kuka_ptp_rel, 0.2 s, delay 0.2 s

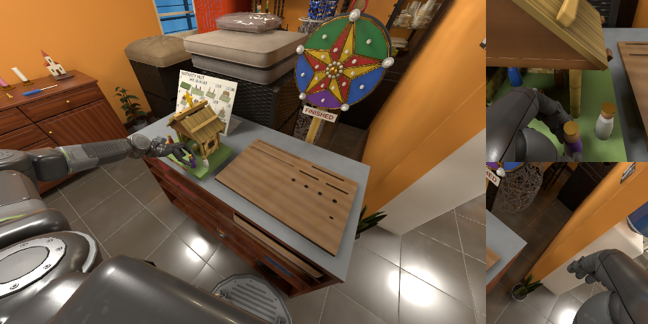R joints 7 117 23 108 -75 77 -143, 381 -396 462, 0 0 -100, 98 -17 0, 96, tips 15 -12 123, 21 106 124, 4 106 125, -13 107 122, -28 104 102. L joints 67 79 -94 83 138 -24 -16, 475 433 67, 7 -55 -83, -99 -12 0, 16, tips 15 -30 124, 23 -61 125, 6 -61 125, -10 -43 56, -22 -42 51. Torso joints 337. Base. Head 20 46. Camera 72 28 609, 64 24 -73, 34 -94 0

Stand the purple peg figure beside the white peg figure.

L: PTP_REL {A1 -0.30, A2 -0.25, A3 0.17, A4 -0.35, A5 0.33, A6 0.02, A7 -0.38}
L: GRIP(1.6)
